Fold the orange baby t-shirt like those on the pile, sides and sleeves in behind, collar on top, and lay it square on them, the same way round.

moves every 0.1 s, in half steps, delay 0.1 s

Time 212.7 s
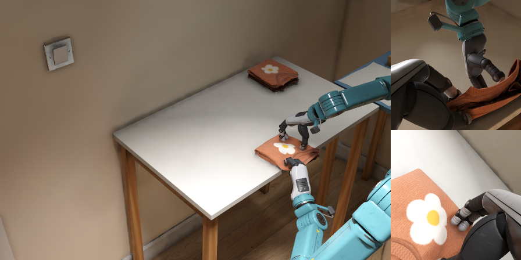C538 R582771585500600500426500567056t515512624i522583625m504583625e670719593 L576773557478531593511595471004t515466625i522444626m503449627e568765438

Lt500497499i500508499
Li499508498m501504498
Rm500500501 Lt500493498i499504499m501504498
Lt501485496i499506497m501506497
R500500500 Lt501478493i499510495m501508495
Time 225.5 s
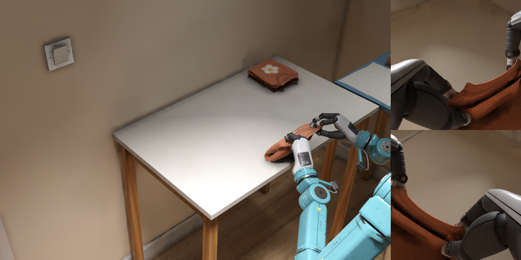C538 R595747576414534539471406517002t513534626i517552626m501551627e709742583 L574747558479534592511594468001t515465625i519446626m503451627e574760435

R500460500502500501500e514482466 L500458500e524466499
R500458500e514480466 L500458500e523466498
R500460500e512480467 L498460499e520464499
R500462500e510480466 L500462500e520464499
R500462500e509482463 L500462500e519464500
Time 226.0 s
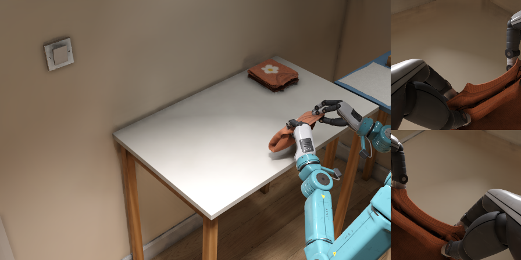C538 R595735577414533539471406517002t513534626i517552626m501551627e714737574 L574735558479534592511594468001t515465625i519446626m503451627e580751435

R500462500e510486459 L500460500e519464500
R500468500498500499500e508488455 L500468500e517464499
R500480500e505494451 L499482502e512466500
R499494502e504506460
Re501510479
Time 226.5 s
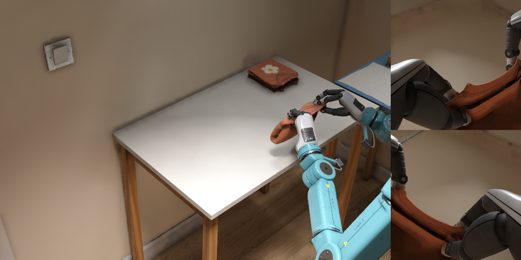C538 R595727577414534539471406518002t513534626i517552626m501551627e716734563 L574727558479534592511594468001t515465625i519446626m503451627e585741435

hold
hold
hold
hold
hold
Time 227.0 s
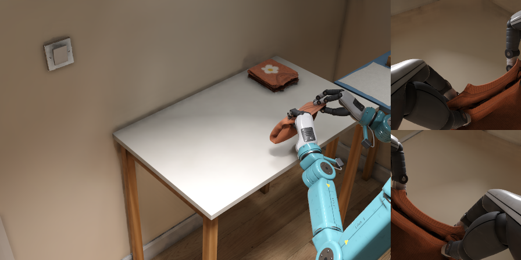C538 R595727577414534539471406518002t513534626i517552626m501551627e716735560 L574727558479534592511594468001t515465625i519446626m503451627e585741435

hold
hold
B503498500
B511493499
B520487497
B529482495
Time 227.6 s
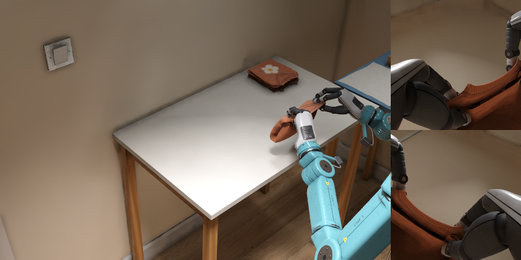C538 R595726580414534539471406517002t513534626i517552626m501551627e716735562 L574726561479533592511594468001t515465625i519446626m503451627e584741437

B537477493
B543473493
B548470492
B552467491
B554466491
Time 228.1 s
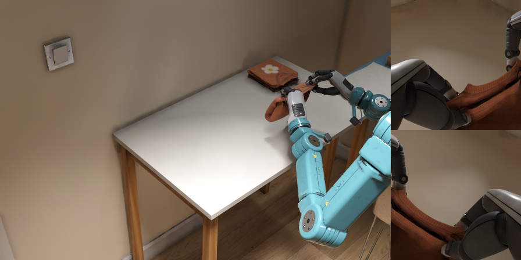C538 R594727606415534541471406518002t513534626i517552626m501551627e714735586 L573727588482534592510594468001t515465625i519446626m503451627e580741464

B555466491
B554466491
B551468491
B546471492
B540474493
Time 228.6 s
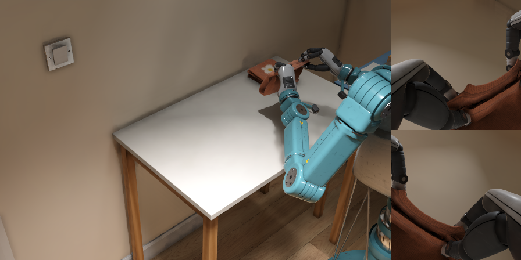C538 R594727647417534544472406520002t513534626i517552626m501551627e713735620 L572727630485534593509594467001t515465625i519446626m503451627e575741502

B534479495
B526484496
B517489497
B508495498
R502498496
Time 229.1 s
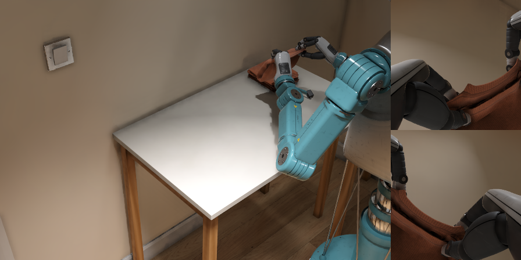C538 R594727666418534546472406520002t513534626i517552626m501551627e713735639 L572727649487534593508594467001t515465625i519446626m503451627e572741525

hold
hold
hold
hold
hold
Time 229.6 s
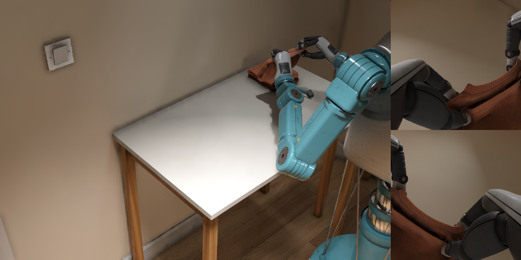C538 R594727666418534546472406520002t513534626i517552626m501551627e713735639 L572727649487534593508594467001t515465625i519446626m503451627e572741525

hold
hold
hold
hold
hold
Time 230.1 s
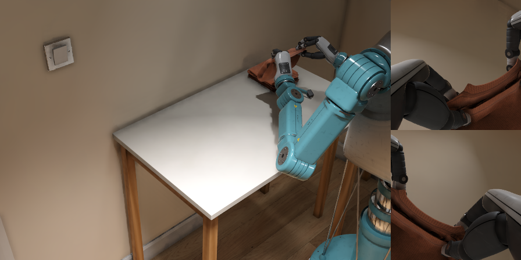C538 R594727666418534546472406520002t513534626i517552626m501551627e713735639 L572727649487534593508594467001t515465625i519446626m503451627e572741525

hold
hold
hold
hold
hold
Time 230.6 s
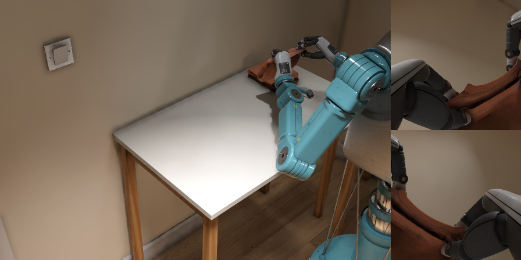C538 R594727666418534546472406520002t513534626i517552626m501551627e713735639 L572727649487534593508594467001t515465625i519446626m503451627e572741525

R501500507 L501500507
R501500516 L499500515
R499500522 L499500522498500499500
R499500524498500499500 L500500525
R498500529 L499500527
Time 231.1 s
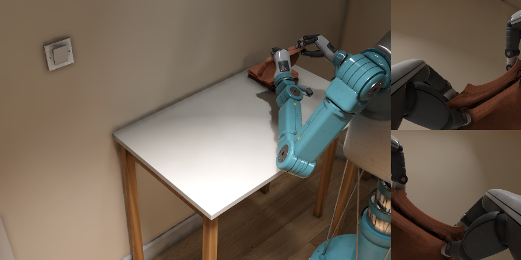C538 R594727669418534546472406520002t513534626i517552626m501551627e713734640 L572727653487534593509594467001t515465625i519446626m503451627e573741528

R498500533499500497500 L497502530498500499500
R498500538499498497500 L497500535
R497502539 L495500538497498501500
R495500540498500499500 L496502541496498500500
R494500542 L494502542
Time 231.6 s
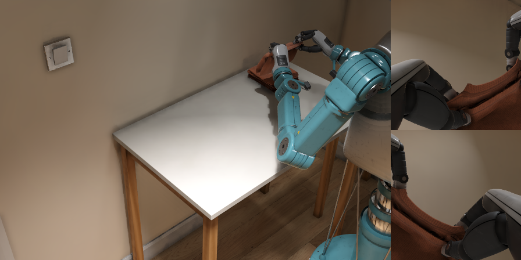C538 R593727679418536545470407521002t513534626i517552626m501551627e712732644 L571727662486536592509593465001t515465625i519446626m503451627e574741537

R493500544499500497500 L493502544498500499500
R493502544497500496500 L493504544498500499500
R493502544 L491502543496498498500
R491504543499500497500 L489502542e487480541
R489504542499498497500 L489504542497500501500e474474541
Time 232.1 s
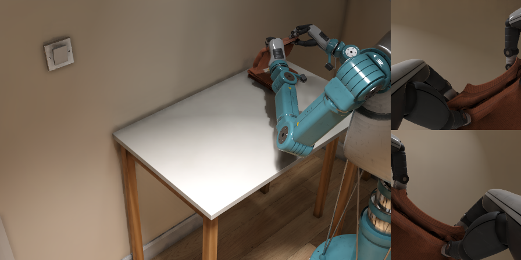C538 R591728691419538544469408522002t513534626i517552626m501551627e709729648 L569727674486538591511592463001t515465625i519446626m503451627e575739548

R487506541 L486508540497500501500e480474537
R488508539498500499500 L487508538496498498500e492480536
R489508537497500496500 L490508536e495480536
R489510533 L490510531498500499500
R489510530 L489510530498500499500
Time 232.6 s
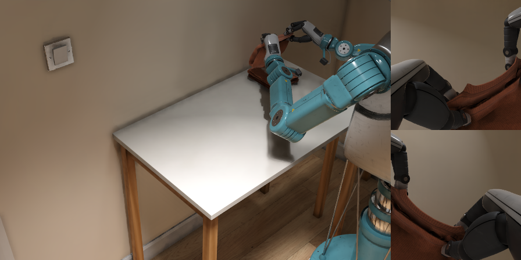C538 R588729701419541543466409523002t513534626i517552626m501551627e703725653 L566730684485540590511592461001t515465625i519446626m503451627e571732558

R490510527498500499500 L490512527496500500500
R492510523 L492510523
R492508519 L492508519
R494504515 L492506514
R498504508499500497500
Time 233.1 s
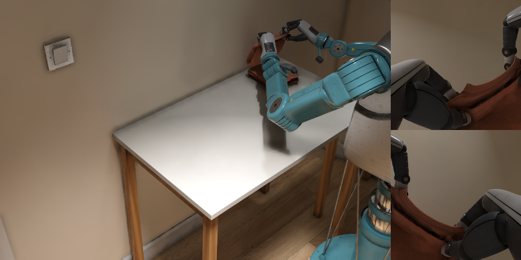C538 R586732707419541542466409524002t513534626i517552626m501551627e698721656 L564732690486542590511591460001t515465625i519446626m503451627e569727565

L499500502
R500500500500500500500 L500500500
hold
hold
hold
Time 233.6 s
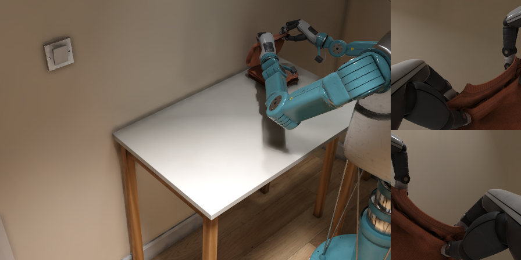C538 R585732708420542542465409524002t513534626i517552626m501551627e698720657 L563732691486542590511591459001t515465625i519446626m503451627e569726567

hold
hold
R501500498
hold
hold
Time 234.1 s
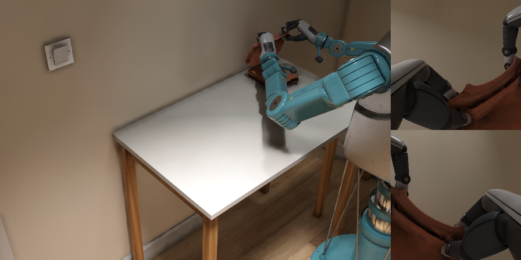C538 R585732708420542542465409524002t513534626i517552626m501551627e698720657 L563732691486542590511591459001t515465625i519446626m503451627e569726567

R500500500
hold
hold
hold
hold
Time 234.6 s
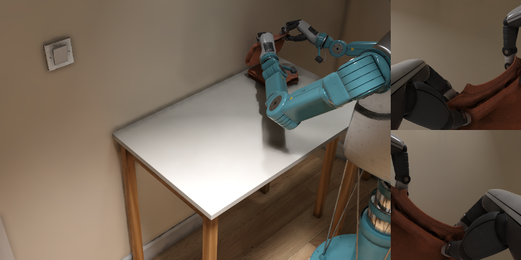C538 R585732708420542542465409524002t513534626i517552626m501551627e698720657 L563732691486542590511591459001t515465625i519446626m503451627e569726567

hold
R500502500 L500504500498500499500
R499506502499500497500 L500506500
R499510502497500496500 L500510500496500498500
R499510502497500496500 L499510502496500498500
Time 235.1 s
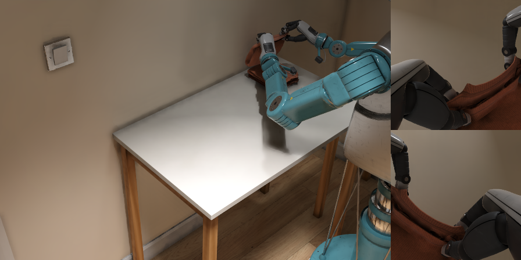C538 R585733708420543542464410524002t513534626i517552626m501551627e698720657 L563733691486543589511590459001t515465625i519446626m503451627e569726567

R500512500497500496500 L499512502496500500500
R500514500497500496500 L500512500494500499500
R501514498496500495500 L501514498
R504514497 L504514497496500498500
R506514494497500496500 L506514494496500500500
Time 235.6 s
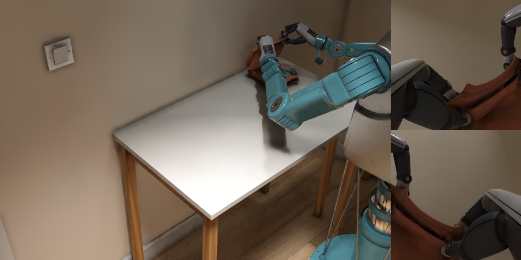C538 R585737707422547540461412527002t513534626i517552626m501551627e697721656 L563737691486547587513588455001t515465625i519446626m503451627e570727567

R510514490497502496500 L509514491496500500500
R512512486497502496500 L512514486496500498500
R514516482497500496500 L513514484496500498500
R516516483499500497500 L513516484496502500500
R515516485499502497500 L515516485
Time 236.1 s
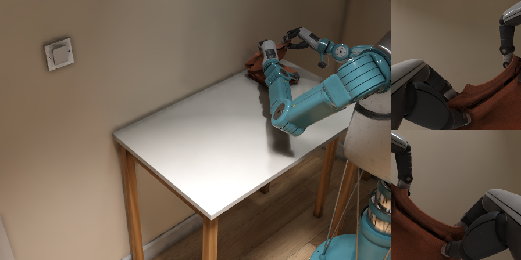C538 R588741704423550540458414529002t513534626i517551626m501551627e701724654 L566741687487550586513586451001t515465625i519447626m503451627e572730563

R513516484 L513518484498500499500
R511518483 L513518484
R513518484 L512518486
R512518486 L510518485500502500500
R511518488 L509520487
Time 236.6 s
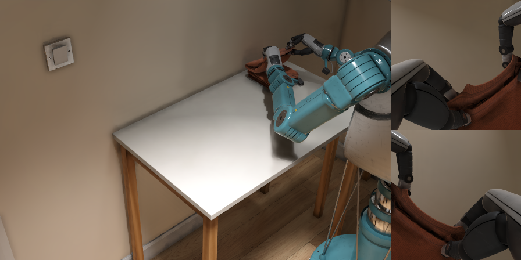C538 R592746700424551540458414529002t513534626i517551626m501551627e705726651 L569746683488551585513586450001t515465625i519447626m503451627e574733560

R509516487 L508518489
R508516489500502500500 L507516490
R507516490 L507514490
R506514492 L506514494
R506512494 L505512496500502500500
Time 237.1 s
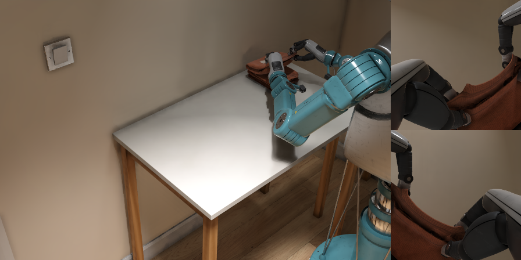C538 R594749697425551541458414530002t513534626i517551626m501551627e707728649 L572750681488551585513586450001t515465625i519447626m503451627e574735557

R505512496 L505510496
R505510496 L503508495
hold
L500502500
hold
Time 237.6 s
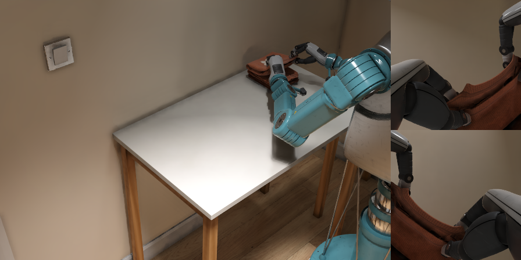C538 R595752696425551541458414530002t513534626i517551626m501551627e708728649 L572752680489551585512586450001t515465625i519447626m503451627e573735556

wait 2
R501502498 L501502498
R501504498 L502506496
R502508496 L503508495
R503510495 L503510495
R504512493501500503500 L503512495502500501500
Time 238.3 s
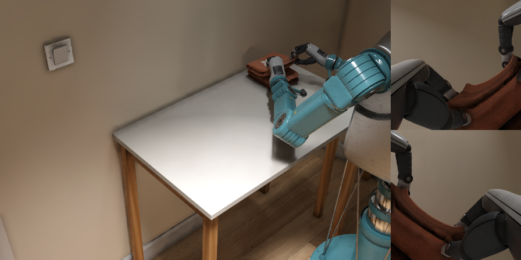C538 R595753695425551541458414530002t513534626i517551626m501551627e708729649 L573753679489551585513586450001t515465625i519447626m503451627e573735556

R503514495 L501514494
R501516494 L501514494
R501516494 L503516495
R503516495 L503516495
R503516495 L503516495502500501500
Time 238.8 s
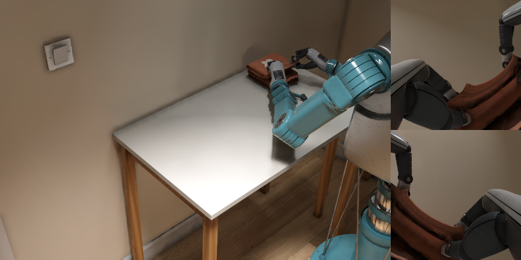C538 R596757694424550541459414529002t513534626i517551626m501551627e707729648 L574757677489550586512586451001t515465625i519447626m503451627e573735556

R502514496 L500514496
R502512496 L500514496
R501510498 L501510498
R501510498 L501508498
L500506500
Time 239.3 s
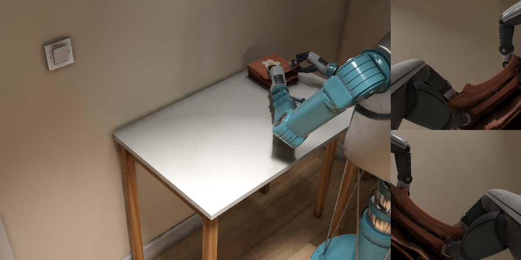C538 R597760693424550541459414529002t513534626i517551626m501551627e707730647 L574760676489549586512587452001t515465625i519447626m503451627e573735556

hold
L500500500
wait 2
Lt502477492m502509495
Rt503517494i503492497m503496496 Lt502485495i501507497m501502497
R499500502t503502498i503506500m501509499 Lt501500498i502493499m501489498
Rt502490499i503513500m502517499 Lt500510499i501482500m500484499
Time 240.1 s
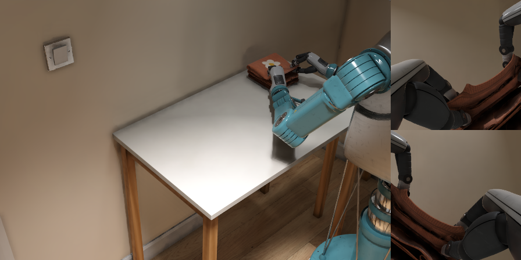C538 R597761692424550541459414529002t513534626i518552626m502551627e706730647 L574761676489550586512587452002t515465625i520447626m504450627e573735556

Rt501488499i502517499m501515499 Lt500513499m501481499
Rt500488499i502517499m501513499 Lt500512500i500488500
Rt500490500i501508500m501505499 Lt500510501i500497500m500494500
Rt500491500i500502500 Lt499509501
L499502502t499508501i500501500
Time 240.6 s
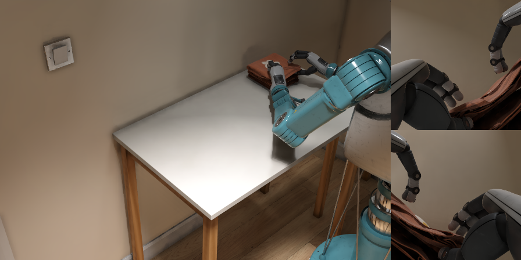C538 R597760693424550541459414529030t515526623i522572625m504571625e706730647 L574760676489549586512587452030t516473624i521429626m504429625e573734556

R500502500t500493501 Lt499508501m500501500
R500500500t499494501 L499500502
R499500502 L499500502
R499500502t499496501 L499500502
R497498501t499497501 L499498502
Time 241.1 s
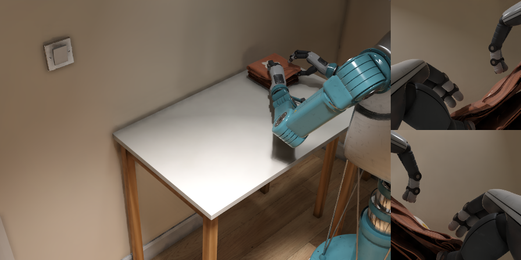C538 R596760693424550541459414529034t516522624i521571625m505571625e706730647 L574760676489550586512587452033t515478624i521429626m504430625e573734556

R496498503 L499498502
R498498504 L499498502t499503500
R498498504t499499500 L498498504t500502500
R499496502t499500500 Lt500501500
Rt499501500 L499498502t499500500
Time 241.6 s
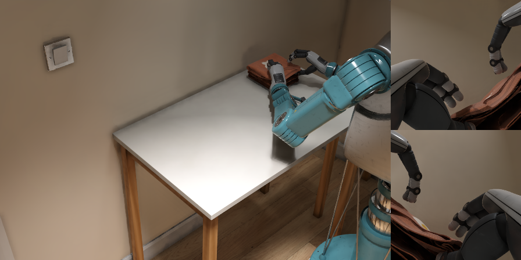C538 R596760693424550541459414529035t515520625i521571625m505571625e706730648 L574759677489550586512587452035t515480625i521429626m504430625e573734556

R499498502t500502500 Lt500499500
R499498502502500501500t501503500 L501498503
Lt500498500
L500498500
Lt500498500
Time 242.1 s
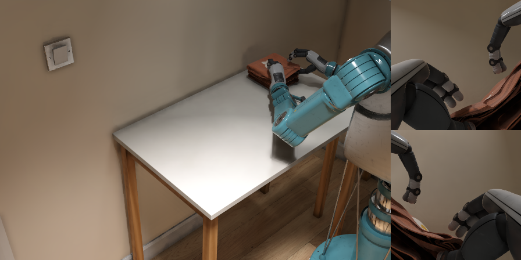C538 R596759693424550542459413529033t515522625i521571625m505571625e706730648 L574759677489550586512587451034t515479625i521429626m504430625e573734557

hold
hold
R503500499 L499500497
R507500499 L499500493
R514500499 L499500488
R516500499 L499500484
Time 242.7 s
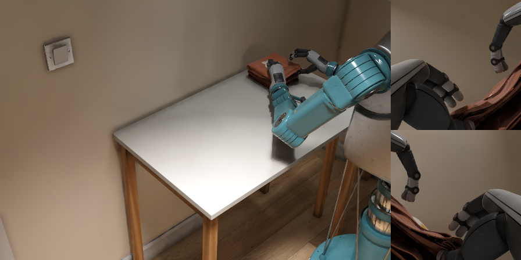C538 R597759693424550542459413529033t515523625i521571625m505571625e707729648 L574759676489550586512587452032t515477625i521429626m504430625e572735556

R517500498 L499500481
R519500499 L500500479
R522500498 L500500479
R524500497 L499502477
R526500498 L500500475
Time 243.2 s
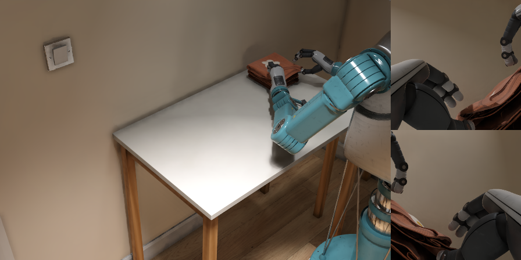C538 R602759693424550542459413529033t515523625i521571625m505571625e712729648 L573759671489550586512587452032t515477625i521429626m504430625e571736550

R526498498 L499498472
R527500496 L499500472e501508469
R527500496 L499500472
R525498495 L501500476
R523498494498500499500 L503498477498500499500
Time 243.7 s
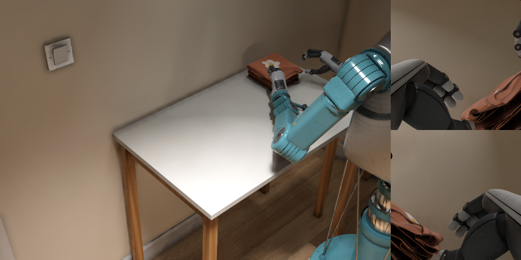C538 R609759692424550542459413529033t515523625i521571625m505571625e718727648 L573759664489550586512587451032t515477625i521429626m504430625e571738542

R520498492497500496500 L502496479496500498500
R517496493497500496500 L503496481495500497500
R515494492497500496500 L504494484495500497500
R514492494497500496500 L505492487496500500500
R511492492497500496500 L504492488497500501500
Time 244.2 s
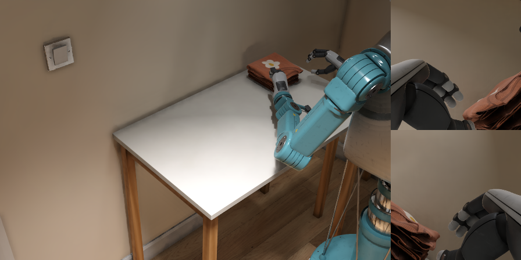C538 R614757690425553541457415531033t515523625i521571625m505571625e724726647 L574758658490553584513584448032t515477625i521429626m504430625e572740536

R508494493497500496500 L503492490498500499500
R506494497 L503496490496500498500
R505496496499500497500 L501496494
L502498496
hold
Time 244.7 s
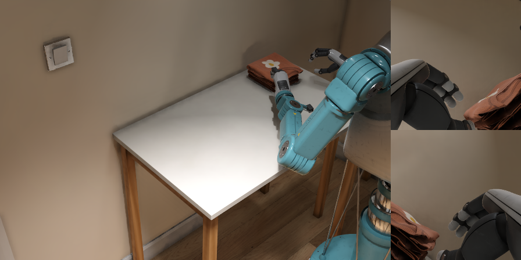C538 R616756688427556540454417532033t515523625i521571625m505571625e728725646 L575756656490555583514583446032t515477625i521429626m504430625e574741532

hold
hold
R503494499498500499500t500494500i500506500m500506500 L502494496497500501500t500505500i500495500m500495500
R505490496496500498500t500489500i500511500m500512500 L504488493496500500500t500511500i500489500m500489500
R508484493497500496500t500484500i500516500m500516500 L503484490496500498500t500515500i500485500m500484500e497498489
R508482493496500495500t500482500i500517500m500517500 L504482488495500497500t500518500i500483500m500483500e486494488
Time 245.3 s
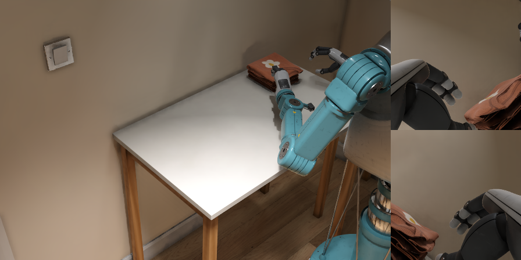C538 R617755688427557539454418533043t515518625i521576625m505576625e729724646 L575755655490557582514582445042t515481625i521424626m504425625e574741531

R511478492496500495500t500482500i500517500m500517500 L506478485494500499500t500518500i500483500m500482500
R512476490497500494500t500482499i500514500m500517500 L508476481492500498500t500518499i500484500m500482500
R511474488495500493500t500486498i500510500m500514500 L508474481492500498500t500514498i500489499m500485499
R511472488495500493500i500507499 L507472479490500497500i500492498
R513470489495500493500t500497499i500504499 L507470479490500497500i500496499
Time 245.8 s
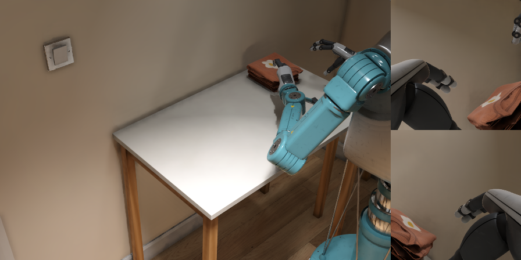C538 R620749686431562537450422536096t515490624i522602625m504603626e734720647 L577749651491562578516578440096t515508624i521398625m504397626e566737528

R513470489495500493500 L508470477490500497500m500499500
R513470489493500492500 L509472478489502499500
R513472489493500492500 L509472480491502500500
R513472489495500493500 L506472480492500498500
R512474490497500494500 L506476480492500498500
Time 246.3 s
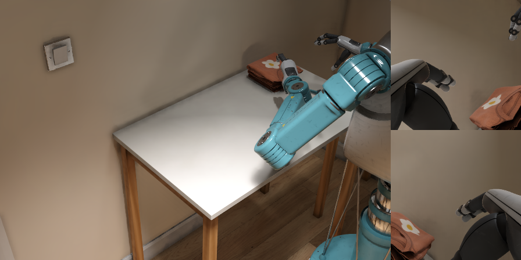C538 R624741682436569533444428541096t515488623i522605624m504606625e739710652 L579741644492569572517572433096t515512623i521394624m504393625e557731527

R512478490497500494500 L506478485492500498500
R509480491496500495500 L505480487494500499500
R506484492496498495500 L506482489495500497500
R506488497 L505488491496500498500
R504494497499500497500 L501494494
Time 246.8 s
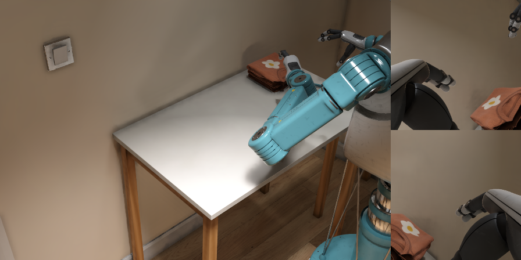C538 R627736680439573530440433543096t515487623i522605624m504606625e742703654 L581736640494574567518567428096t515512623i521394624m504393625e552727527

hold
hold
hold
hold
hold
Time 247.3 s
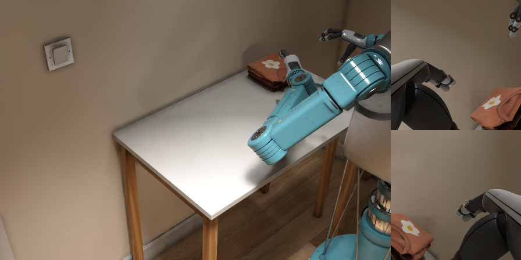C538 R627735680440574530439433543096t515487623i522605624m504606625e742702655 L581735639494574567518567428096t515512623i521394624m504393625e552726526

hold
hold
hold
hold
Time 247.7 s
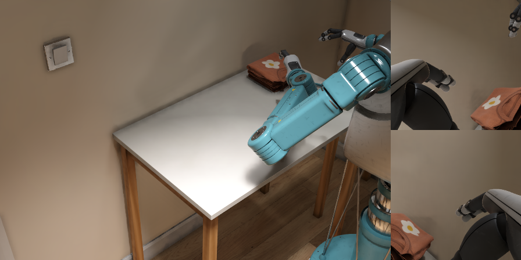C538 R627735680440574530439433543096t515487623i522605624m504606625e742702655 L581735639494574567518567428096t515512623i521394624m504393625e552726526

hold
hold
hold
hold
hold
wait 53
done
